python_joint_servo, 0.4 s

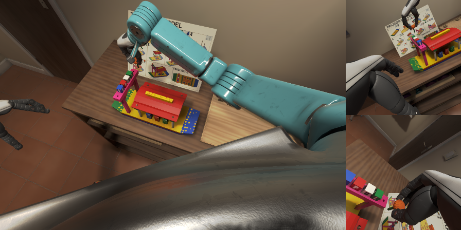R joints 51 4 -44 80 23 -76 5, 569 -16 251, 12 -13 -98, 80 59 2, 19, tips 16 27 125, 21 61 126, 4 61 125. L joints 2 53 8 113 83 -77 -11, 375 326 263, -16 -25 -96, -84 54 0, 96, tips 15 12 123, 21 -106 124, 4 -106 125. Torso joints 463. Base. Head -17 63. Camera 87 -19 680, 43 -13 -89, -30 -96 0
right.servo_j([0.882, 0.076, -0.762, 1.392, 0.394, -1.324, 0.090])
right.gripper.move(0.019)
right.move_thumb(0.016, 0.027, 0.125)
right.move_index(0.021, 0.061, 0.126)
right.move_middle(0.004, 0.061, 0.125)
left.servo_j([0.028, 0.933, 0.145, 1.965, 1.445, -1.351, -0.200])
left.gripper.move(0.096)
left.move_thumb(0.015, 0.012, 0.123)
left.move_index(0.021, -0.106, 0.124)
left.move_middle(0.004, -0.106, 0.125)
torso.move(0.463)
base.move(0.000, 0.000, 0.000)
head.move(-0.301, 1.099)

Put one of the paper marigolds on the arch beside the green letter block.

right.servo_j([0.895, 0.019, -0.778, 1.271, 0.382, -1.238, 0.070])
right.gripper.move(0.004)
right.move_thumb(0.018, 0.040, 0.122)
right.move_index(0.020, 0.051, 0.123)
right.move_middle(0.005, 0.059, 0.124)
left.servo_j([0.027, 0.933, 0.147, 1.964, 1.447, -1.351, -0.202])
head.move(-0.299, 1.096)
